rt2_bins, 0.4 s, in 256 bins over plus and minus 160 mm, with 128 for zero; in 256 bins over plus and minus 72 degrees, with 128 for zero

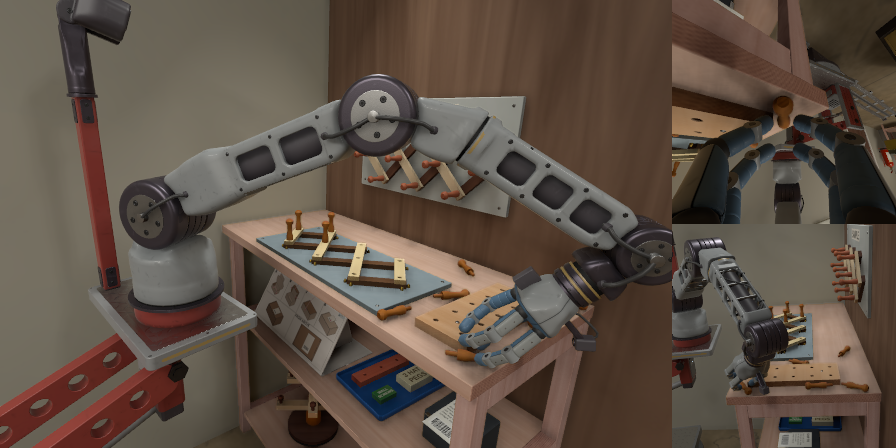R 546 -495 39, -32 64 -70, -90 -44 0, 21, tips 19 -19 147, 18 19 147, -18 18 147, -18 -18 147. Base. Camera 18 -700 371, 69 67 -28, 70 -71 2

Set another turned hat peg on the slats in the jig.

0 128 128 120 128 129 128 211 128 128 128 128 128 128 128 128 128 128 128 128 128 128 128
